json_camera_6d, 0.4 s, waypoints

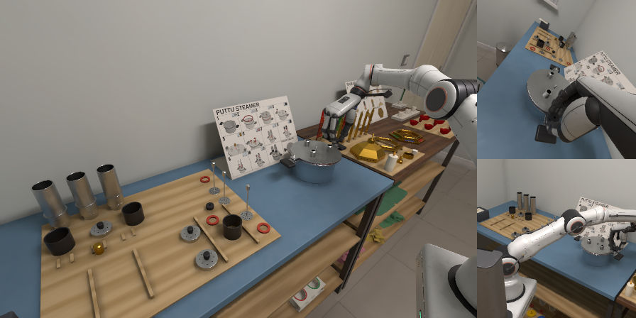R 431 -90 1025, 0 89 45, -96 12 -24, 19, tips 22 43 177, 34 82 178, 8 83 177, -14 61 80, -31 60 72. Base. Camera 571, 2 -86 -50
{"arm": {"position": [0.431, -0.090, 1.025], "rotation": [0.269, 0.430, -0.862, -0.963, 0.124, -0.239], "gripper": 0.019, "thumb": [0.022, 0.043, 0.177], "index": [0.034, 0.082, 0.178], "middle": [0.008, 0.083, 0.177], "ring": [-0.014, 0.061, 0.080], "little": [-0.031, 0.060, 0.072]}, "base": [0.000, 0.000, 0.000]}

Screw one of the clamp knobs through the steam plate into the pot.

{"arm": {"position": [0.431, -0.083, 1.028], "rotation": [0.269, 0.430, -0.862, -0.963, 0.123, -0.239], "gripper": 0.004, "thumb": [0.023, 0.055, 0.174], "index": [0.033, 0.077, 0.177], "middle": [0.008, 0.079, 0.175], "ring": [-0.015, 0.061, 0.079], "little": [-0.030, 0.059, 0.072]}, "base": [0.000, 0.000, 0.000]}
